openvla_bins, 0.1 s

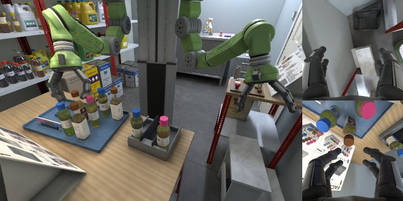R -274 -15 524, 11 99 12, 97 -13 20, 54, tips 18 -35 146, 18 35 147, -18 35 146, -18 -35 147. L 401 24 533, 20 97 14, -68 3 73, 126, tips 18 74 147, 18 -74 147, -18 -74 147, -18 74 147. Base. Camera 472, -1 -86 -52

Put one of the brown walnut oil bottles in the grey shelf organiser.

126 130 130 128 128 128 109 128 128 128 128 128 128 128 128 128 128 128 128 128 128 128 128 128 128 255 128 128 128 128 128 128 128 128 128 128 128 128 128 128 128
